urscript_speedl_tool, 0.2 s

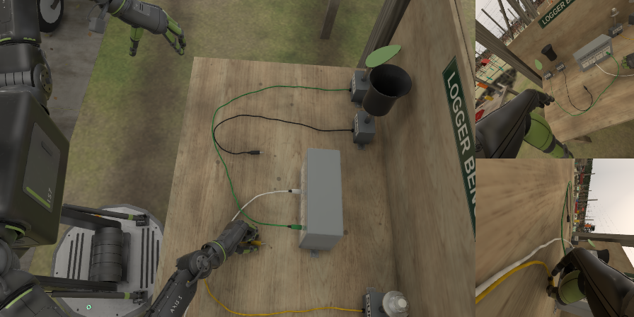R 54 1062 281, 75 66 -5, 10 -4 99, 9, tips 13 30 125, 15 65 126, 7 43 74, -10 40 66, -22 39 59. L -192 728 665, 0 100 0, -100 0 -8, 96, tips 15 12 123, 21 -106 124, 4 -106 125, -13 -107 122, -28 -104 102. Base. Camera 1074, 1 89 45, 100 -1 0

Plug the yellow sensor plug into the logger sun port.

speedl(in_tool([0.004, 0.002, 0.001, 0.00, 0.00, 0.00]), a=5) # right
rq_move(255) # right
set_thumb([0.000, 0.011, 0.001]) # right
set_index([0.005, -0.015, 0.002]) # right
set_middle([0.000, 0.000, 0.000]) # right
set_ring([0.000, 0.000, 0.000]) # right
set_little([0.000, 0.000, 0.000]) # right
speedl(in_tool([0.000, 0.000, 0.000, 0.00, 0.00, 0.00]), a=5) # left
rq_move(0) # left
set_thumb([0.000, 0.000, 0.000]) # left
set_index([0.000, 0.000, 0.000]) # left
set_middle([0.000, 0.000, 0.000]) # left
set_ring([0.000, 0.000, 0.000]) # left
set_little([0.000, 0.000, 0.000]) # left
set_base([0.000, 0.000, 0.00])
